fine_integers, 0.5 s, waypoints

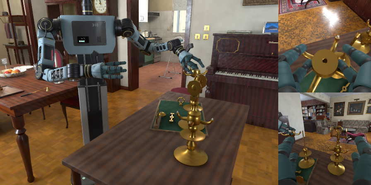R 529 116 379, 32 95 6, 95 -32 0, 112, tips 19 -66 131, 19 66 131, -19 66 131, -19 -66 131. L 394 578 328, 77 31 -56, 38 -92 0, 68, tips 19 42 131, 19 -42 131, -19 -32 133, -19 34 133. Base. Camera 1403 -46 570, -91 25 -32, 27 96 0
52949,11614,37910,-13944,-10047,-14805,11170,1859,-6595,13111,1857,6576,13119,-1857,6577,13118,-1857,-6585,13115,39364,57813,32800,-25779,-5123,-13680,6756,1856,4177,13086,1857,-4199,13101,-1857,-3204,13335,-1857,3362,13309,0,0,0

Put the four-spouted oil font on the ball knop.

52951,11607,37918,-13942,-10054,-14807,11170,1859,-6583,13116,1857,6567,13123,-1857,6567,13122,-1857,-6567,13123,47579,53251,39770,-27546,-498,-14740,6699,1856,4238,13086,1857,-4173,13100,-1857,-2245,13212,-1857,2425,13217,-3,-1,1
